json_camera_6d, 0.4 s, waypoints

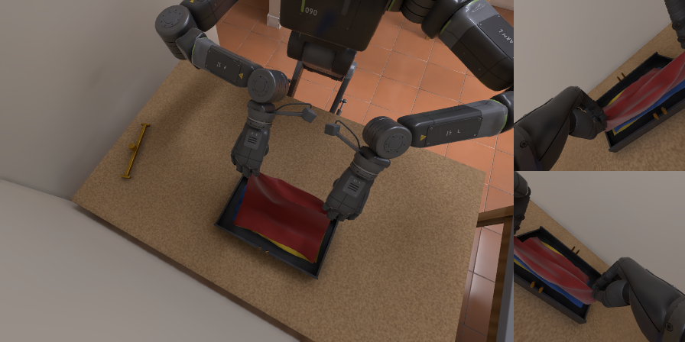R -4 0 633, -2 47 88, -37 82 -44, 0, tips 15 39 125, 21 51 126, 4 48 126, -12 47 122, -28 49 109. L 184 92 612, -4 46 89, 52 -75 41, 0, tips 15 -37 125, 21 -50 126, 4 -49 125, -13 -47 122, -28 -49 109. Base. Camera 759, -3 -36 -93
{"right": {"position": [-0.004, 0.000, 0.633], "rotation": [0.928, 0.339, -0.156, -0.373, 0.817, -0.440], "gripper": 0.000, "thumb": [0.015, 0.039, 0.125], "index": [0.021, 0.051, 0.126], "middle": [0.004, 0.048, 0.126], "ring": [-0.012, 0.047, 0.122], "little": [-0.028, 0.049, 0.109]}, "left": {"position": [0.184, 0.092, 0.612], "rotation": [-0.851, -0.480, 0.212, 0.523, -0.746, 0.411], "gripper": 0.000, "thumb": [0.015, -0.037, 0.125], "index": [0.021, -0.050, 0.126], "middle": [0.004, -0.049, 0.125], "ring": [-0.013, -0.047, 0.122], "little": [-0.028, -0.049, 0.109]}, "base": [0.000, 0.000, 0.000]}

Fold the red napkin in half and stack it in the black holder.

{"right": {"position": [-0.002, -0.003, 0.639], "rotation": [0.928, 0.338, -0.156, -0.372, 0.822, -0.431], "gripper": 0.000, "thumb": [0.017, 0.057, 0.119], "index": [0.020, 0.042, 0.123], "middle": [0.004, 0.043, 0.123], "ring": [-0.012, 0.047, 0.122], "little": [-0.028, 0.049, 0.109]}, "left": {"position": [0.186, 0.092, 0.616], "rotation": [-0.851, -0.479, 0.215, 0.524, -0.749, 0.404], "gripper": 0.000, "thumb": [0.017, -0.053, 0.119], "index": [0.020, -0.041, 0.122], "middle": [0.005, -0.045, 0.123], "ring": [-0.013, -0.047, 0.122], "little": [-0.028, -0.050, 0.109]}, "base": [0.000, 0.000, 0.000]}
